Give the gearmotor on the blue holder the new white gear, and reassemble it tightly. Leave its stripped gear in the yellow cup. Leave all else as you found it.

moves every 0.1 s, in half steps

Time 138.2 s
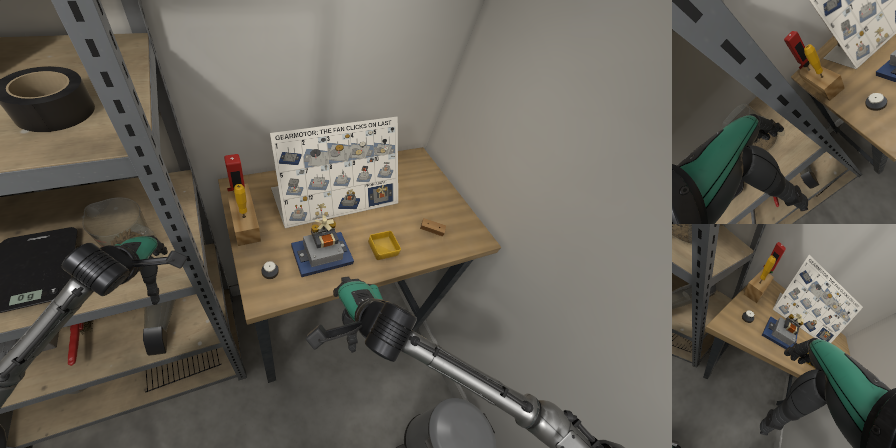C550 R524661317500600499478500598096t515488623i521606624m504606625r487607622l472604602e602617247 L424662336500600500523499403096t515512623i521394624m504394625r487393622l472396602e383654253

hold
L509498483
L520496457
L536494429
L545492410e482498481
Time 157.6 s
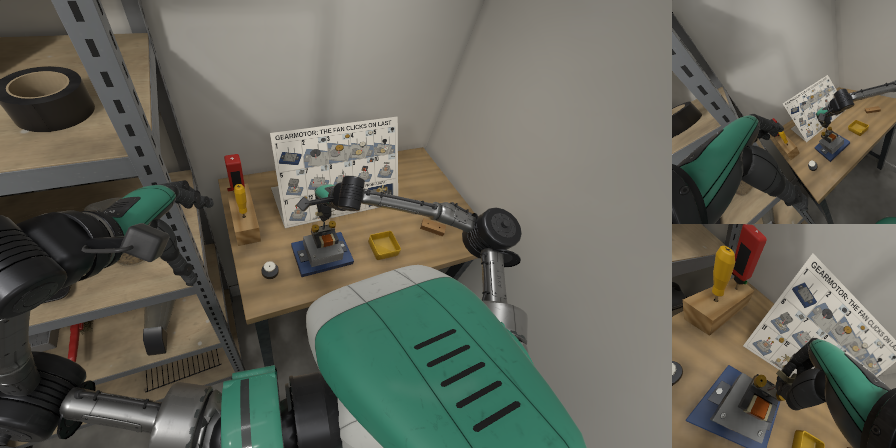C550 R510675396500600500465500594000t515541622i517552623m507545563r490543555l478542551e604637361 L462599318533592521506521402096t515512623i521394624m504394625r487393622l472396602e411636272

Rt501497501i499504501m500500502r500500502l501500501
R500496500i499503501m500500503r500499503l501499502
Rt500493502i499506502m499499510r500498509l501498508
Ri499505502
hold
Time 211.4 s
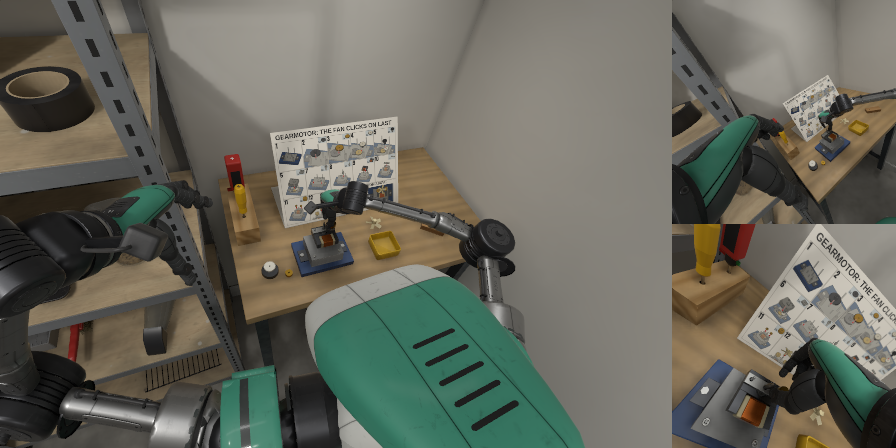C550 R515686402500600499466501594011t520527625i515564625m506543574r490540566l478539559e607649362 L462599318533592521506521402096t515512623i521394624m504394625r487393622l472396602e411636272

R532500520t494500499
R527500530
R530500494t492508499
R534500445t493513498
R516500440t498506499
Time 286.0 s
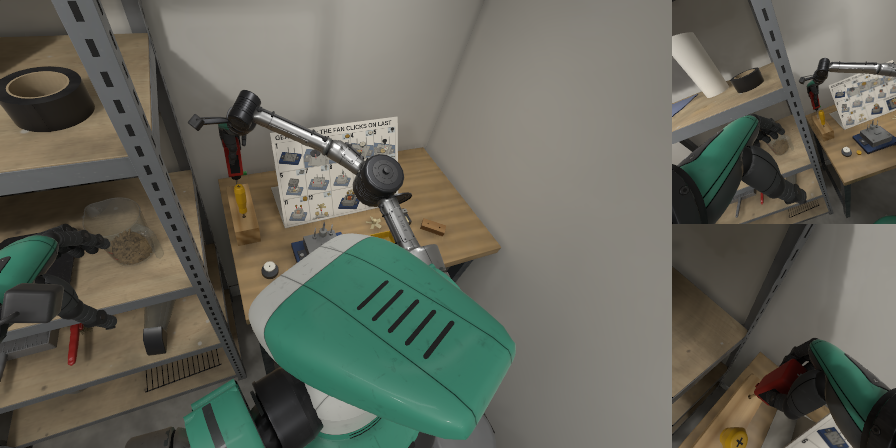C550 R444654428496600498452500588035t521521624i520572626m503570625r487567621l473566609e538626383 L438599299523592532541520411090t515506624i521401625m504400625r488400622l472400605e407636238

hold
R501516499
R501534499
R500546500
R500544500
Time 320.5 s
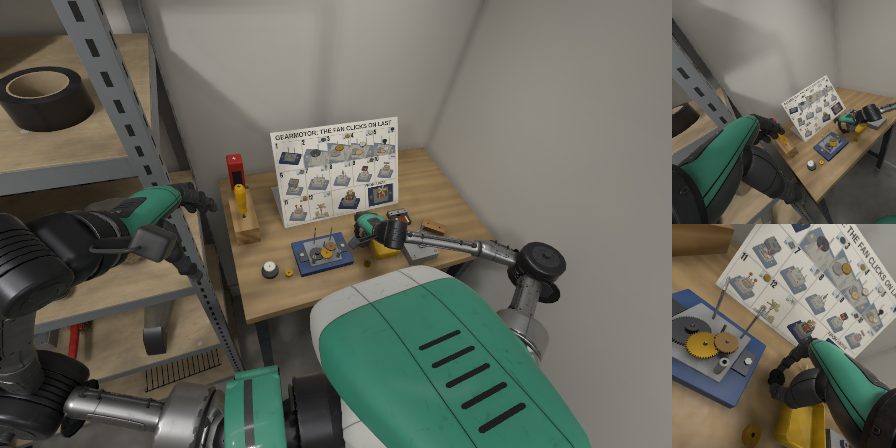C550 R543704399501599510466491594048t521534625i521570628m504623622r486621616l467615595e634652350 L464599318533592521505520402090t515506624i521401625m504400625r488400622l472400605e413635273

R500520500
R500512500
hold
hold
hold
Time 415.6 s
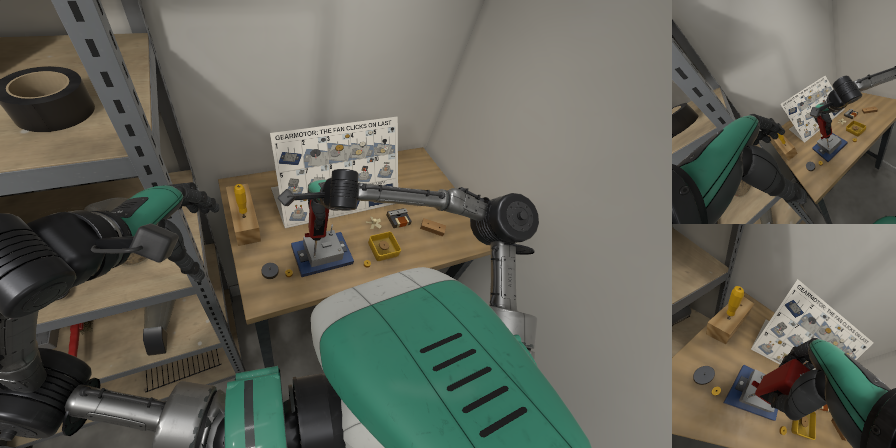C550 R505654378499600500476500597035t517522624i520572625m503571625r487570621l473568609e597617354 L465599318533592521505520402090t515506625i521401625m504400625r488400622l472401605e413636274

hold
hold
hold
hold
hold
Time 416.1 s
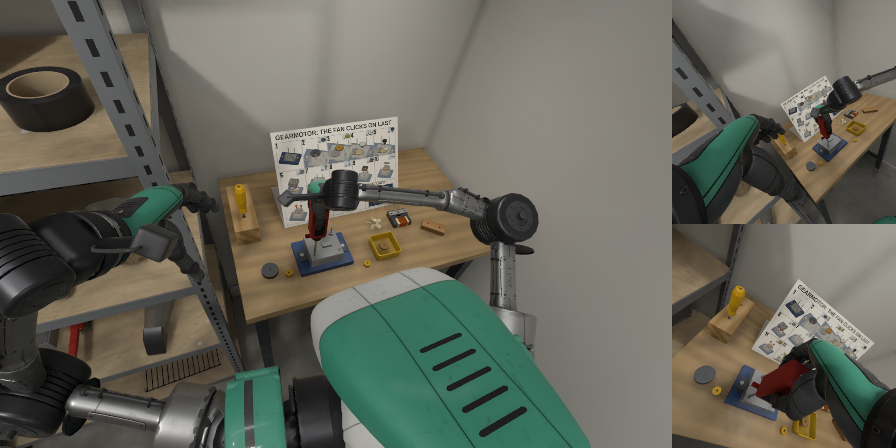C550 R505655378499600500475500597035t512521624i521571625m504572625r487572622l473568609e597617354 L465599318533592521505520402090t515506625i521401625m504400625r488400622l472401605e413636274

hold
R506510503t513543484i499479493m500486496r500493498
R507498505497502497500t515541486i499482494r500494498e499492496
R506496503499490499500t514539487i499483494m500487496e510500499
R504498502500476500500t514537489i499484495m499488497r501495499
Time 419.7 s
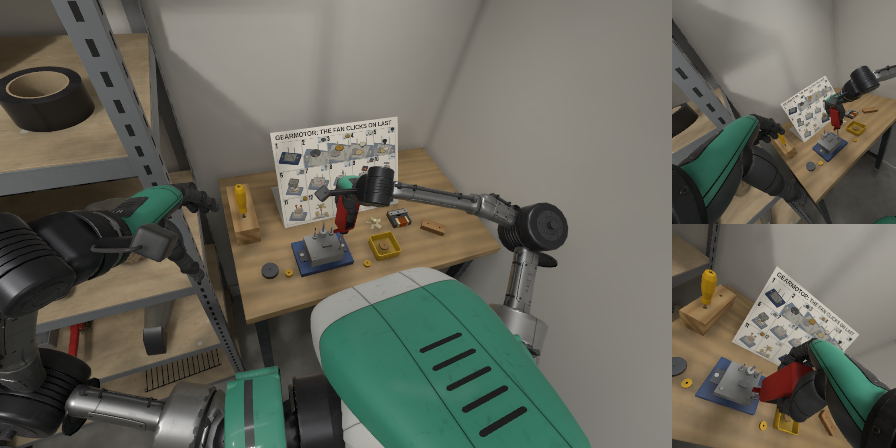C550 R522654384498600503477497597035t503521623i521568625m505573626r488575622l473568609e613620352 L465599318533592521505520402090t515506625i521401625m504400625r488400622l472401605e413636274

Rt508538487m499486495
Rt516541485i499480493r500494499
Rt517542485r500494499
Rt517545482i499478492m500485495
Rt514548479i499475491m500484495r500494499
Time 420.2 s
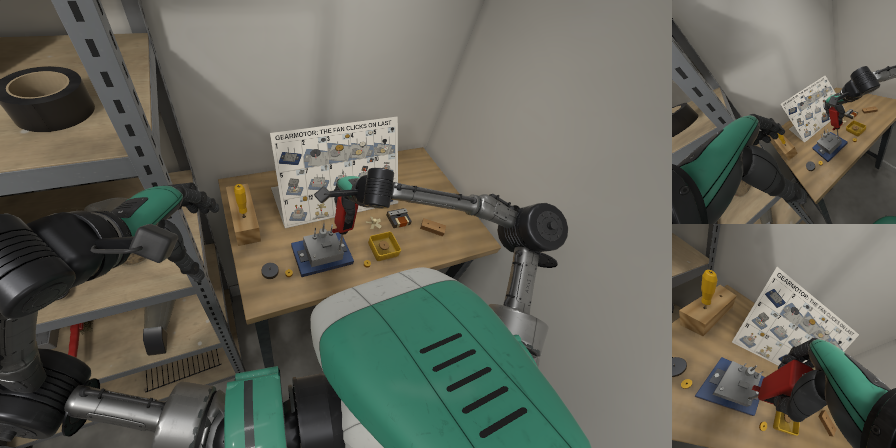C550 R522654384498600503477497597035t509521623i521570625m505573625r487574621l473568609e613620352 L465599318533592521505520402090t515506625i521401625m504400625r488400622l472401605e413636274

Rt512549478i499473490m500483495r500494499
Rt512550476i499472490
Rr501494499
Rt511549477
Rt510548478i498473490
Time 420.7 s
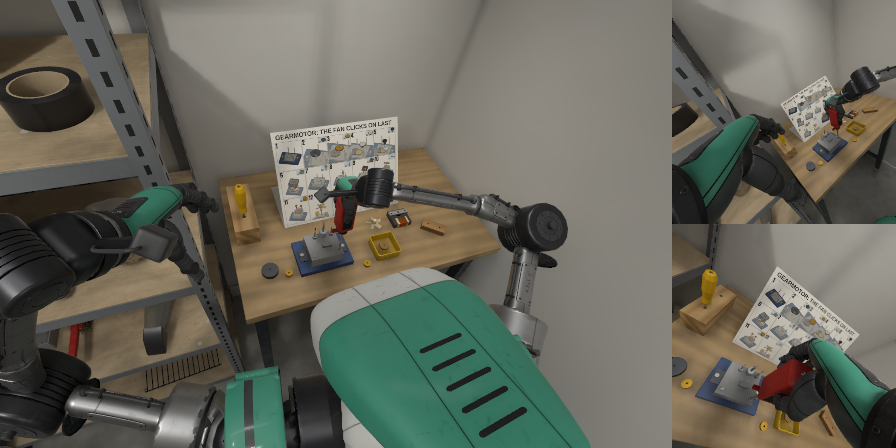C550 R522654384498600503477497597035t510522623i523570625m505573625r487574621l473568609e613620352 L465599318533592521505520402090t515506625i521401625m504400625r488400622l472401605e413636274

Rt510546480m500483495
Rt510545480i497474491m500484495
hold
Rt509544481i497475491
hold
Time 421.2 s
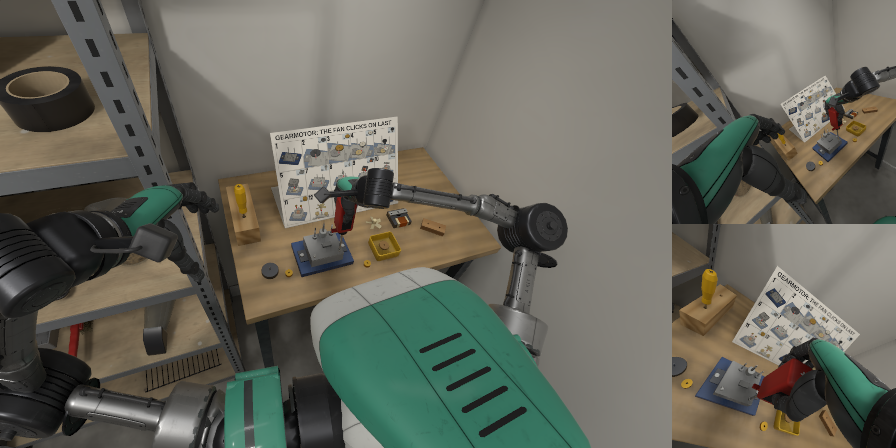C550 R522655384498600503477497597035t512522623i521571625m505573625r487573621l473568609e613620352 L465599318533592521505520402090t515506625i521401625m504400625r488400622l472401605e413636274

hold
R501522501t507545480i499473491
hold
hold
Rt508546480m500484495
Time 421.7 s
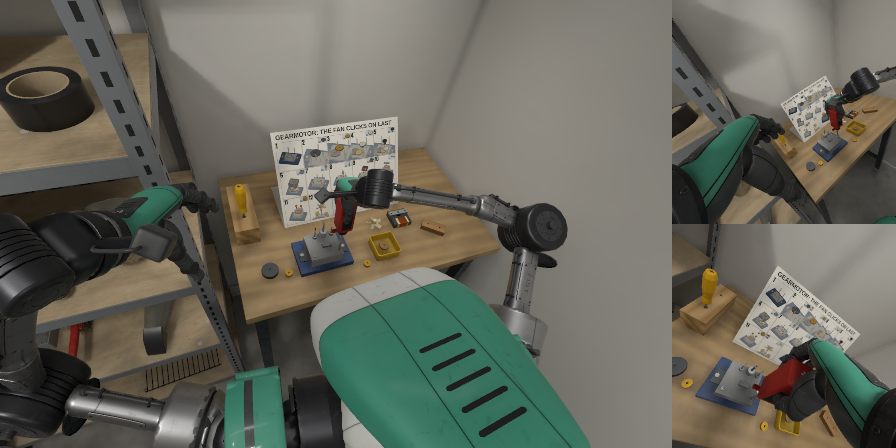C550 R522655384498600503476497597035t509522623i520571625m505574625r487574621l473568609e613620352 L465599318533592521505520402090t515506625i521401625m504400625r488400622l472401605e413636274

hold
hold
R504506502t519544481i500476492m500482494
R507496502499502499500t525542484i500482494m499483495r500491498
R506494500499488499500t526538487i499485495m498484495r500492499
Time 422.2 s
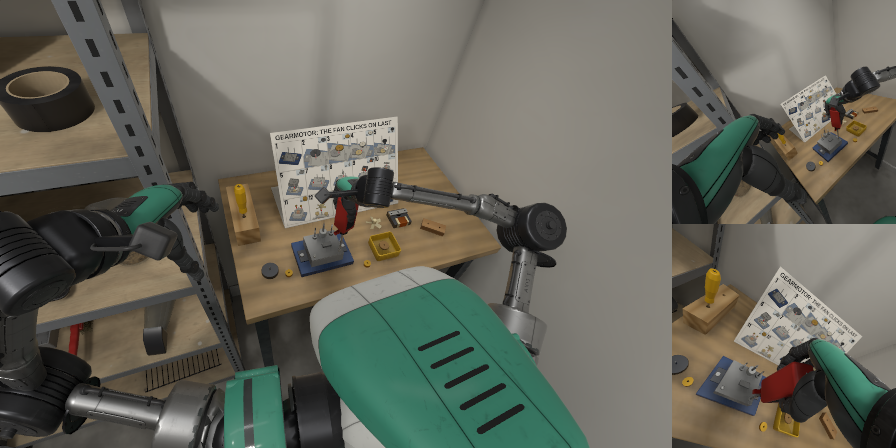C550 R522655384499600502473498596034t501522622i523567625m507575626r487576621l473568609e614621352 L464599318533592521505520402090t515506625i521401625m504400625r488400622l472401605e413636274

R504494499500474500500t526535489i498487496m497485496e520506495
R503496497500466500500t525533490m498486496
R502496496500466500500t523532490i498486496
R500496494500472500500t520535488i498483495m499486496r501495499
R500494494501478501500t517540484i498478493m499484495r501495499
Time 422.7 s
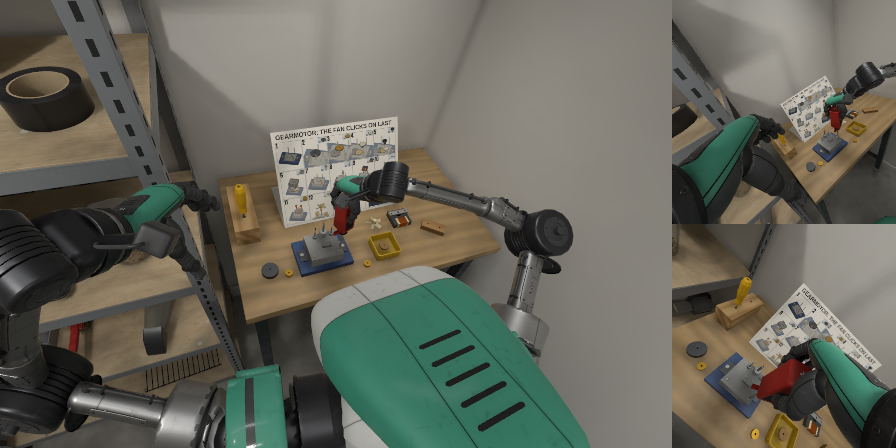C550 R523655384499600501446498584036t513522624i522572626m505574626r487572621l473568609e619624352 L465599319533592521505520402090t515506625i521401625m504400625r488400622l472401605e413636274

R499486496t515544480i498474491m499483494r501495499
R499474496500498500500t513545479i498473490r501495499
R499464496r501495499
R499456496t505544481i498473491m500484495r501494499
R499456496t505543482i498475492
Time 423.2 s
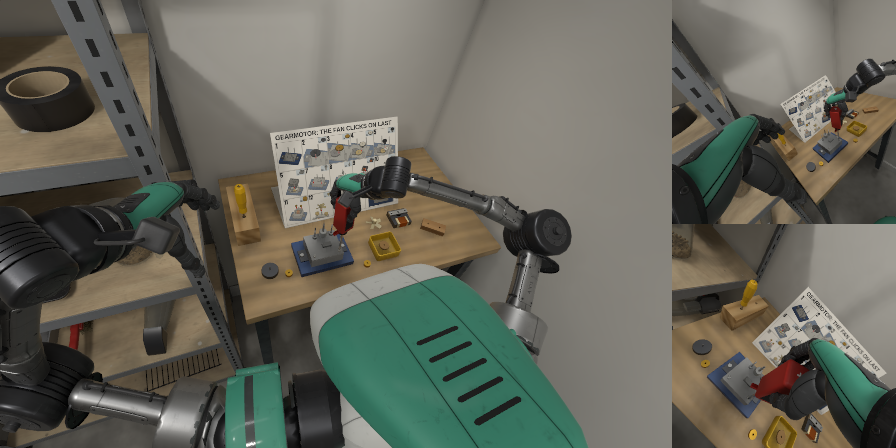C550 R522651384498600501443498582036t517522624i522572626m504573626r487570621l473568609e620625352 L464599319533592520505520402090t515506625i521401625m504400625r488400622l472401605e413636274

R500460494t504538485i498478493m500486495r501495499
Rt501532489i499481494m500489496
Rt501529491i499483495m500490497r501497500
Rt500527492i500483496r501498500
R501502501500500500500t501531490i499481495r501497499
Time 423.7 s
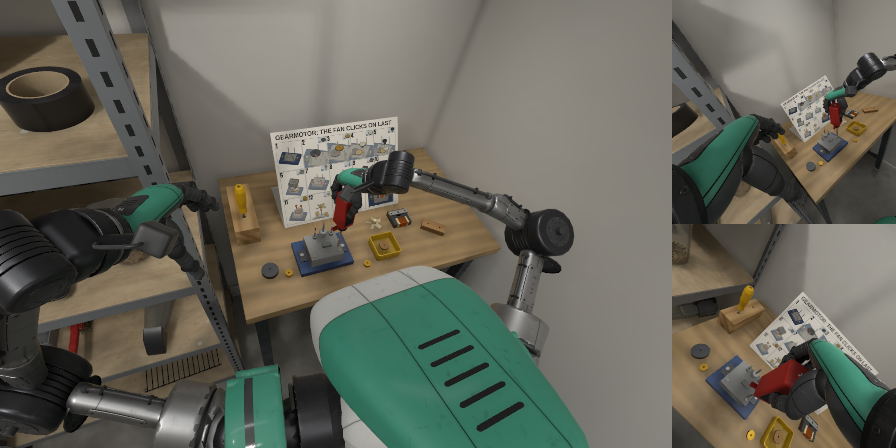C550 R522649384498600501444498583036t516521624i522572626m504573626r487570622l473568609e619623351 L465599319533592520505520402090t515506625i521401625m504400625r488400622l472401605e413636274

Rt502537486i499478494m500488496r501495499
Rt503542483i499476492m500486495
Rt503544481i499474492m500485495
Rt503545480i499473491r501494499
R500498500m501485495
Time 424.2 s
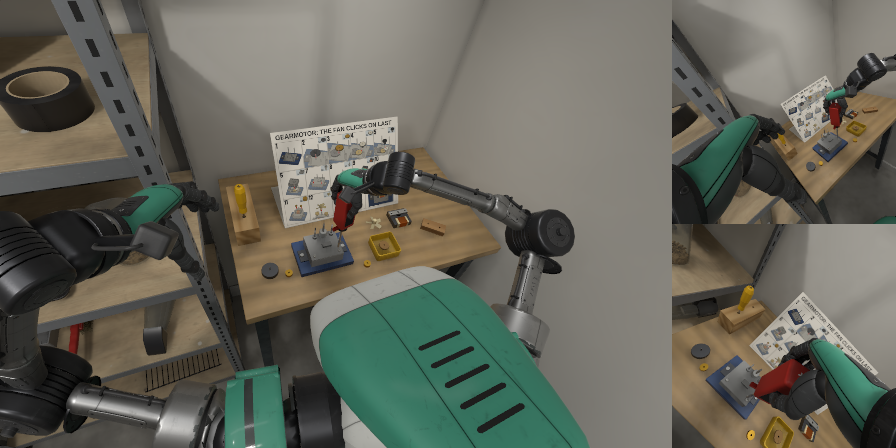C550 R522649383498600501444498583036t517521624i522572626m504573626r487569622l473568609e619624351 L465599318533592521505520402090t515506625i521401625m504400625r488400622l472401605e413636274

Rt503544481i498474491
R506494495500504500500t502542482i498475492m501486495
R517492492500512500500t502541483i498476492e510488491
R530488489500524500500t502539485i499477493m500487496e516484485
R540486485500532500500e518484484
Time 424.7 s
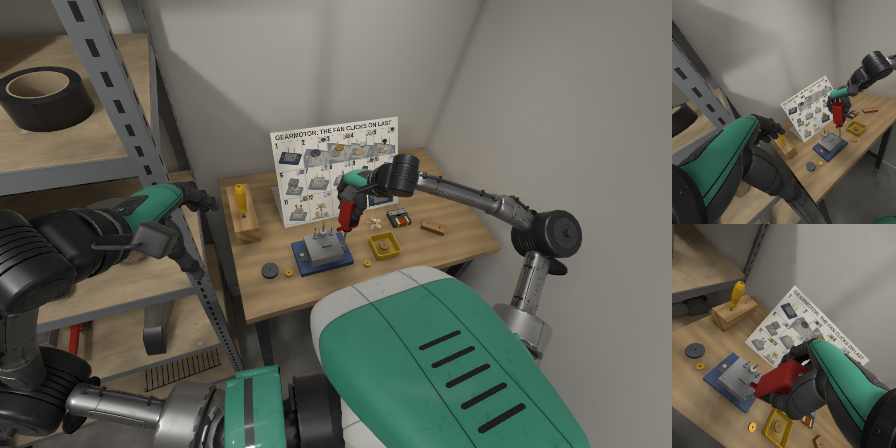C550 R527648382498600502454498589036t517521624i522572626m504573626r487569622l473568609e621622350 L465599318533592521505520402090t515506625i521401625m504400625r488400622l472401605e413636274

R543486482500536500500t501538486e515484484
R545482484501536499500i498478493e516482482
R543484482500536497500e514480482
R543482482499536499500t501537487m500488496
R538484485500530500500
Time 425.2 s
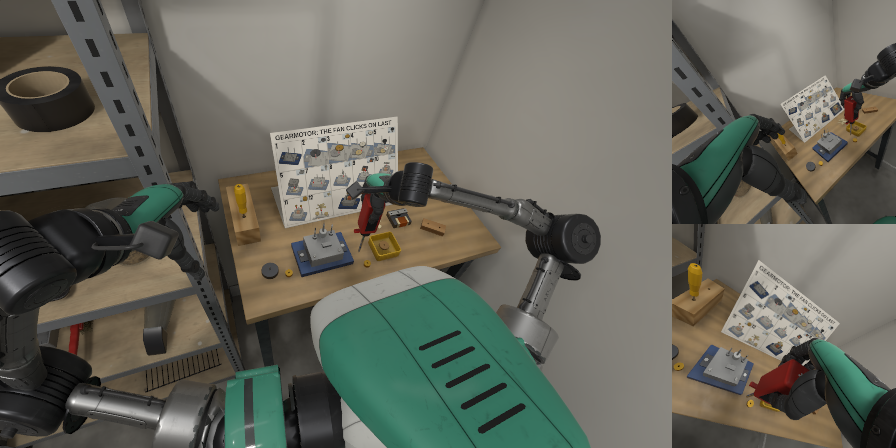C550 R538644377499600502484498599036t516521624i521572625m504572626r487569622l473568609e625618345 L465599318533592521505520402090t515506625i521401625m504400625r488400622l472401605e413636274

R529488487500522500500
R517492492499514499500
hold
Rt501538486
R500498500
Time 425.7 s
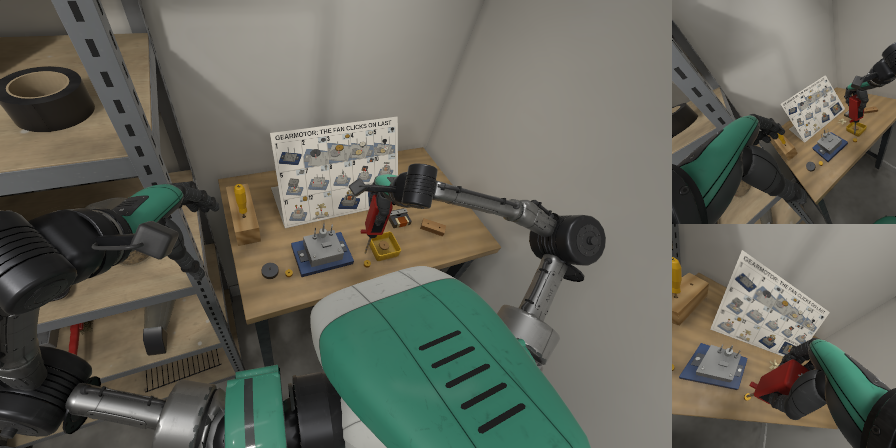C550 R541643376499600502492498600036t516521624i521572625m504572626r487569622l473568609e626617344 L465599318533592521505520402090t515506625i521401625m504400625r488400622l472401605e413636274

hold
Rt501539485m500487496 B501500503
B504501514
B507502530
B511503546
B514504558
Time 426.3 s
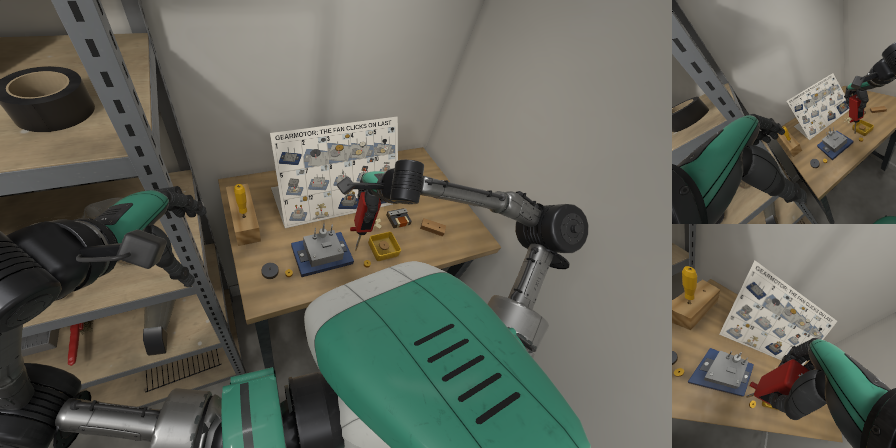C550 R531643378499600502484498599036t516521624i521572625m504572626r487569622l473568609e619617353 L460599315532592523512520403090t515506625i521401625m504400625r488400622l472401605e411636266

B517506568
B518506573
B518506574
B517505570
B515505562
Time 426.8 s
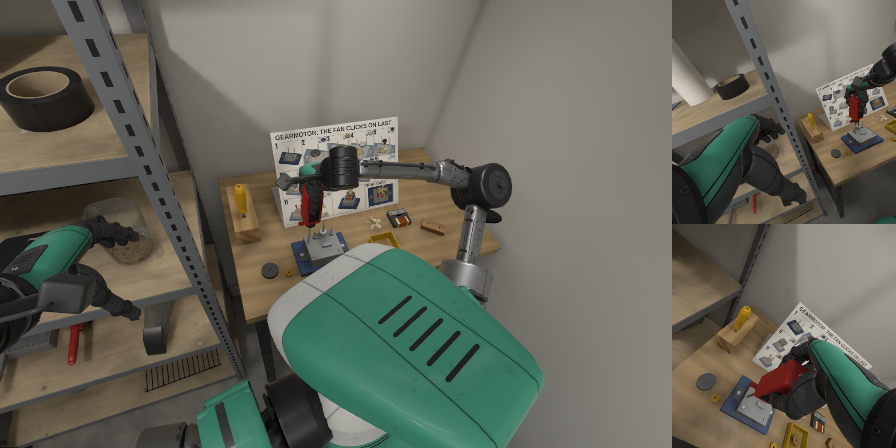C550 R498643380499600501460498592036t516521624i521572625m504572626r487569622l473568609e589617377 L444599301525592530536520409090t515506625i521401625m504400625r488400622l472401605e409636242

B512503551
B509502536
B505501520
hold
hold
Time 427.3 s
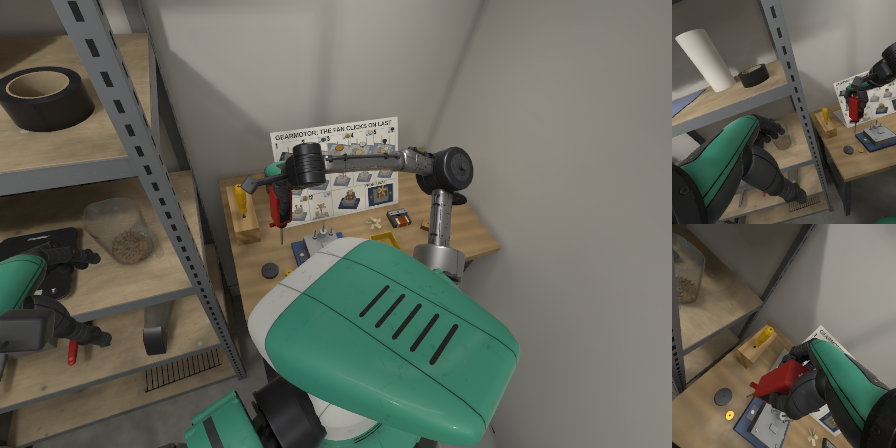C550 R483643378499600501450498587036t516521624i521572625m504572626r487569622l473568609e574617385 L438599293522592533546520414090t515506625i521401625m504400625r488400622l472401605e411636231

R503496497501500501500
hold
hold
R489498526500502500500
R478498556500504500500
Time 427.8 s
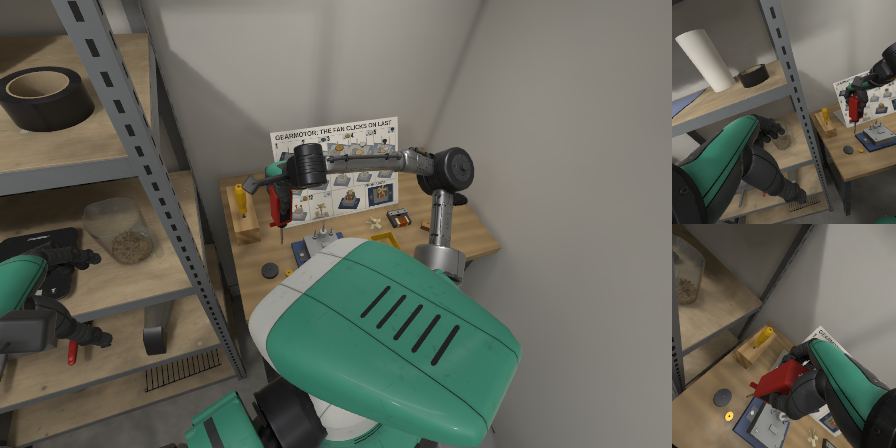C550 R482643380498600502451497587036t516521624i521572625m504572626r487569622l473567609e574617385 L439599293522592533546520413090t515506625i521401625m504400625r488400622l472401605e411636231

R466498582500508500500
R459498594500510500500
R454498601500510500500t500539485m501488496r501494498e467502503
R453500603500510500500
R447498597501508501500
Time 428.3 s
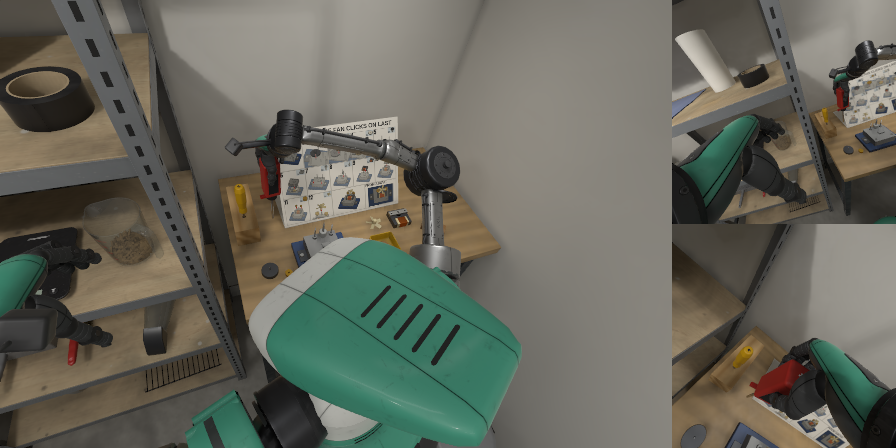C550 R472644404499600501458499591036t516521624i521571625m504572626r487569622l473567609e566619387 L439599293521592533546520413090t515506625i521401625m504400625r488400622l472401605e411636231

R441502589501508501500
R433502575501510501500
R425504560501510501500e419498482
R419504547501508501500
R418504537501508501500
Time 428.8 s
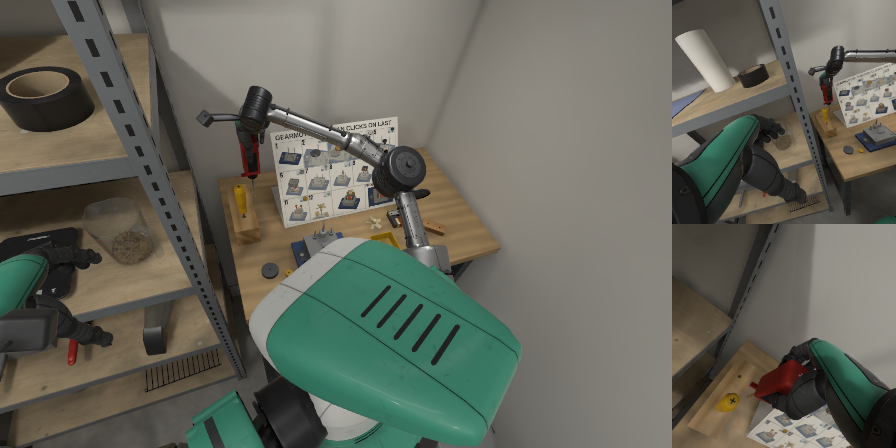C550 R455645423499600501465499594036t515521624i521571625m504572626r487569622l473567609e546620384 L439599293521592533546520413090t515506625i521401625m504400625r488400622l472401605e411636231

R428508528
R445510520503504503500
R470506511
R490500504501502501500
hold
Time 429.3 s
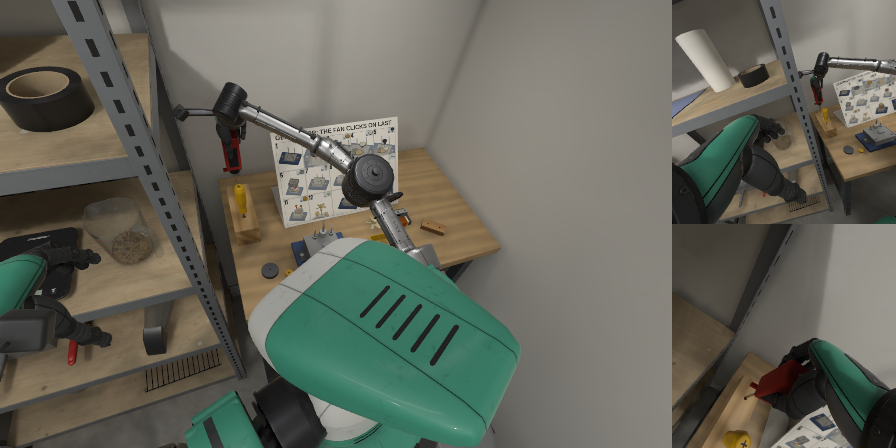C550 R444647428499600501468499595036t515521624i521571625m504572626r487569622l473567609e531622379 L439599293521592533546520413090t515506625i521401625m504400625r488400622l472401605e411636231

hold
R500496497503500500500
hold
hold
hold
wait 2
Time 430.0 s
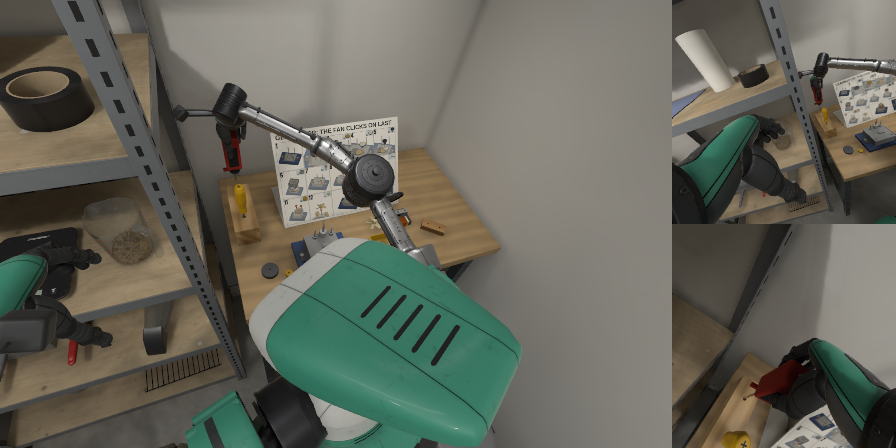C550 R444647428499600502468497595036t515521624i521571625m504572626r487569622l473567609e531622379 L439599293522592533546520413090t515506625i521401625m504400625r488400622l472401605e411636231

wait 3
R501506499
R501516499497500500500
R503520500
R501518499
R501516499
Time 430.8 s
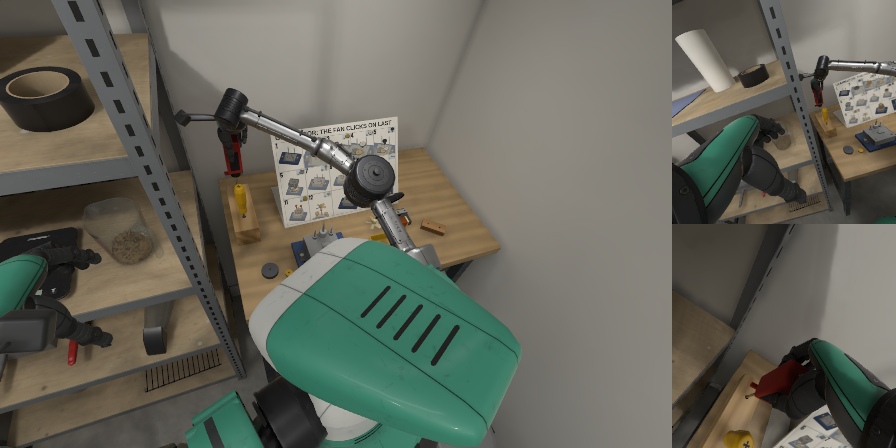C550 R444651428499600501468499595036t515521624i521571625m504572626r487569622l473567609e532624380 L439599293522592533546520413090t515506625i521401625m504400625r488400622l472401605e411636231

R501514499
R500506500
hold
hold
R501498499
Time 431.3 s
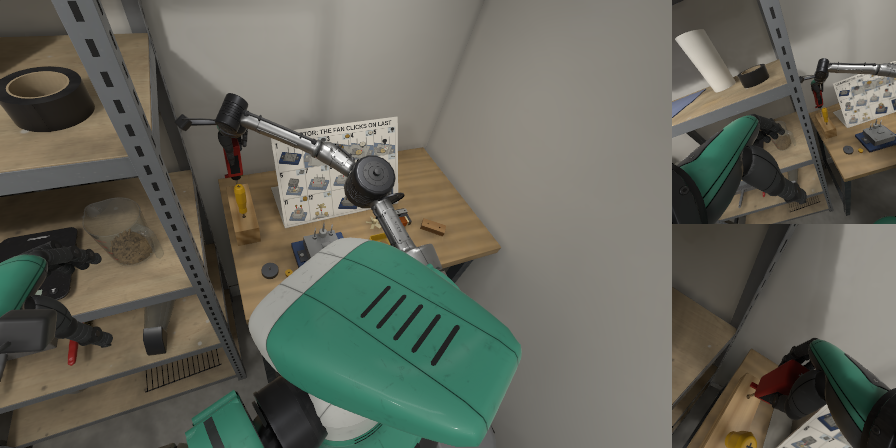C550 R444654428499600501468499595036t515521624i521571625m504572626r487569622l473567609e533625381 L439599293522592533546520413090t515506625i521401625m504400625r488400622l472401605e411636231

R501500499t502539485i499479494
R501516499
R501532499e510506508
R501544499
R500542500
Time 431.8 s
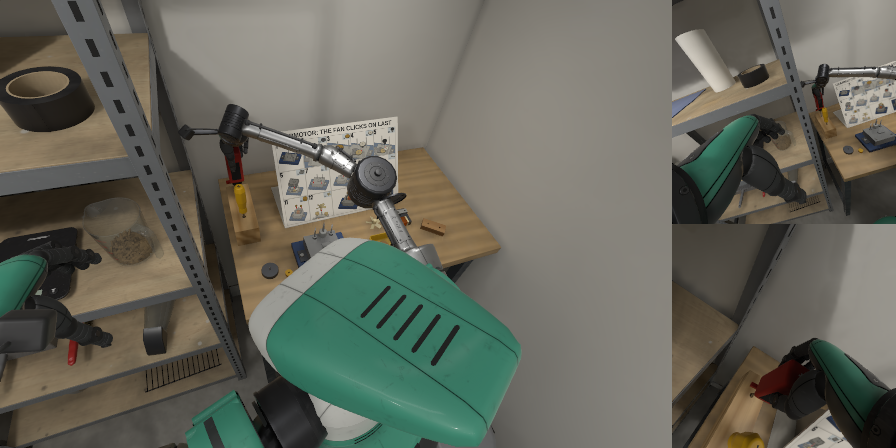C550 R444661428499600501468499595036t515521624i521571625m504572626r487569622l473567609e534626382 L439599293522592533546520413090t515506625i521401625m504400625r488400622l472401605e411636231

R501540499
R501532499
R501520499
hold
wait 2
R501498499t501521495i500489498m500494498r501497499
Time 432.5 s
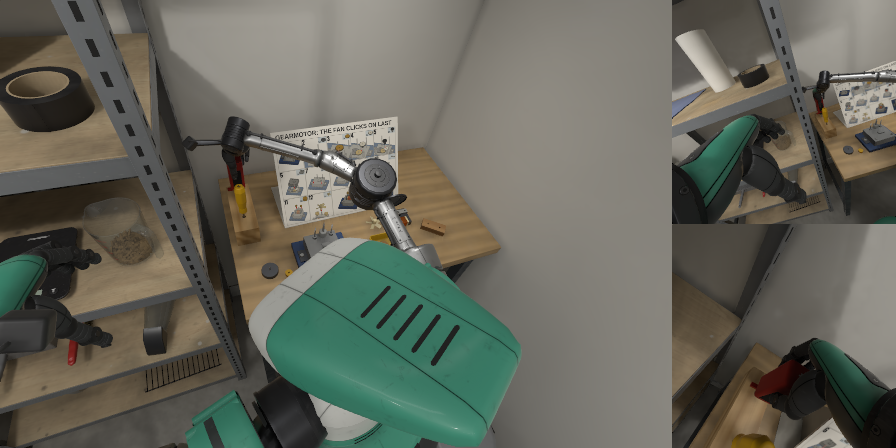C550 R444667428499600501468499595036t515521624i521571625m504572626r487569622l473567609e536630384 L439599293522592533546520413090t515506625i521401625m504400625r488400622l472401605e411636231

Rt500500499i500499500m500499500r500499500
Rt500499500i500501500m500501500r500501500l500501500
Rt499499500i500502500m500502500r500502500l500502500
Rt500499500i500502500m500502500r500503500l500503500
Rt500499500i500503500m500503500r500503500l500504500
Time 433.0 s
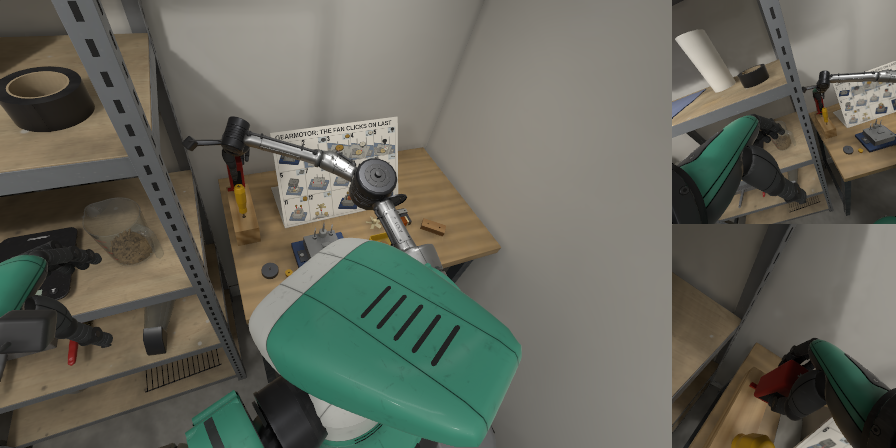C550 R444667428499600501468499595041t516518624i522574626m504575626r486571622l472569609e536630384 L439599293522592533546520413090t515506625i521401625m504400625r488400622l472401605e411636231

Rt500492500i500507500m500507500r500509500l500513500
Rt500489500i499512500m500512500r501514500l500517500
Rt500486500i499516500m500515499r501517500l501516500
Rt500489500r501513500l501510499
Ri500506499
